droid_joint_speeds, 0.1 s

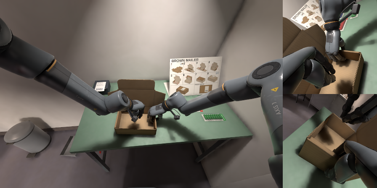R joints 91 49 -136 93 16 21 58, 517 -92 28, 0 0 -100, 9 100 0, 4, tips 16 38 122, 24 58 124, 6 59 124, -14 61 120. L joints 118 44 -143 120 5 -17 126, 478 14 132, -4 2 -100, -76 65 5, 0, tips 17 -37 123, 24 -53 125, 6 -53 125, -13 -54 121. Torso joints 716. Base. Head -1 45. Camera 132 -1 654, 71 -1 -70, -1 -100 0

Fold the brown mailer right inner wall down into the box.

[0.02, -0.01, -0.01, 0.00, 0.00, 0.01, 0.02, 1.00, 0.000, 0.000, 0.000, 0.000, 0.000, 0.000, 0.000, 0.000, 0.000, 0.000, 0.000, 0.000, 0.03, -0.34, 0.36, 0.22, 1.24, -0.74, -0.15, 1.00, 0.000, -0.012, 0.000, 0.000, 0.000, 0.000, 0.000, 0.000, 0.000, 0.000, 0.000, 0.000, -0.006, 0.000, 0.000, 0.00, 0.00, 0.00]
